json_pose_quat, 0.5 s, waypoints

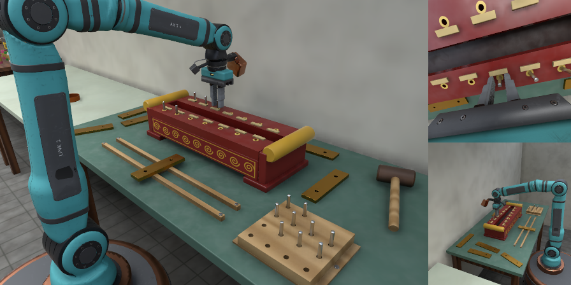R 629 46 893, 0 0 -100, -6 100 0, 22. Camera -94 -809 1280, 57 70 -43, 76 -65 -3
{"arm": {"position": [0.629, 0.046, 0.893], "rotation": [0.001, 0.031, -1.000, -0.002], "gripper": 0.022}}

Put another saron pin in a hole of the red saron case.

{"arm": {"position": [0.613, 0.017, 0.948], "rotation": [0.001, 0.032, -0.999, 0.000]}}
